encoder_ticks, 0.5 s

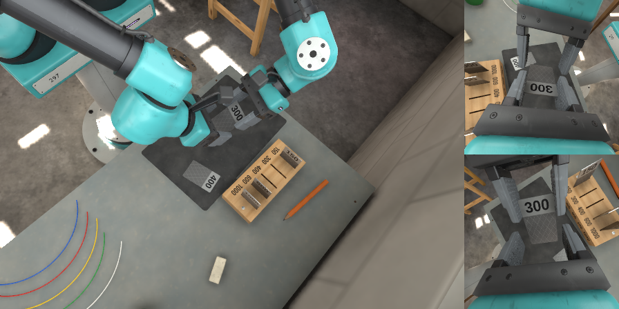R joints -16 41 95 32 27 -81, 659 -13 141, 26 62 -74, 92 -38 0, 68. L joints -9 54 67 34 78 -112, 681 33 154, -32 -75 -58, -92 38 1, 50. Camera 841 -216 680, -18 30 -94, 75 66 7
1866,2517,3129,2411,2358,1128,68,1942,2657,2810,2438,2935,773,50

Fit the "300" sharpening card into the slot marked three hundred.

1936,2433,3188,2413,2404,1070,68,1907,2677,2731,2257,2887,943,40
